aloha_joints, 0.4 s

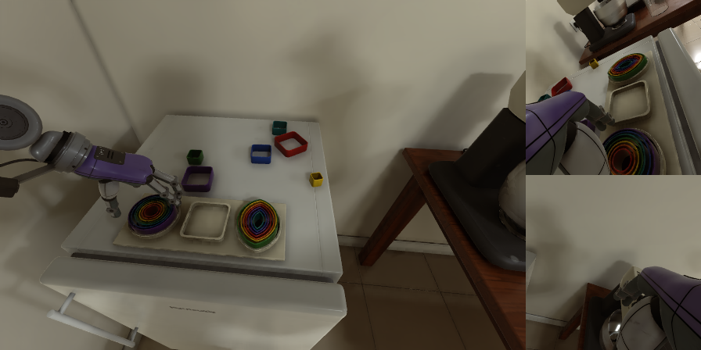R joints 149 45 -60 96 -94 115 -131, 468 -201 426, 0 0 -100, 100 0 0, 96, tips 15 -12 123, 21 106 124, 4 106 125, -13 107 122. L joints 102 115 -84 130 114 -46 -43, 316 358 54, 0 0 -100, -70 71 0, 96, tips 15 9 123, 24 -104 125, 7 -105 125, -10 -41 61. Torso joints 369. Base. Head 26 45. Camera 178 35 401, 64 31 -70, 44 -90 0
[1.775, 2.015, -1.469, 2.266, 1.987, -0.800, -0.754, 1.00, 0.015, 0.009, 0.123, 0.024, -0.104, 0.125, 0.007, -0.105, 0.125, -0.010, -0.041, 0.061, 2.604, 0.782, -1.039, 1.677, -1.639, 2.003, -2.289, 1.00, 0.015, -0.012, 0.123, 0.021, 0.106, 0.124, 0.004, 0.106, 0.125, -0.013, 0.107, 0.122, 0.369, 0.000, 0.000, 0.000, 0.451, 0.781]

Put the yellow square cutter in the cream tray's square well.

[1.782, 2.022, -1.434, 2.269, 2.006, -0.835, -0.742, 1.00, 0.015, 0.009, 0.123, 0.024, -0.105, 0.125, 0.007, -0.104, 0.125, -0.010, -0.040, 0.066, 2.604, 0.782, -1.039, 1.677, -1.639, 2.003, -2.289, 1.00, 0.015, -0.012, 0.123, 0.021, 0.106, 0.124, 0.004, 0.106, 0.125, -0.013, 0.107, 0.122, 0.369, 0.000, 0.000, 0.000, 0.453, 0.781]
